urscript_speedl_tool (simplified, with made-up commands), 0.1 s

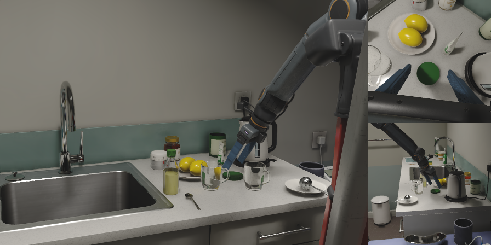R 188 456 1504, -39 88 28, 57 0 82, 99. Camera 513, 0 20 98, 100 -2 0

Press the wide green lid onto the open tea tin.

speedl(in_tool([0.006, 0.000, 0.002, 0.00, 0.00, 0.00]), a=5)
rq_move(58)
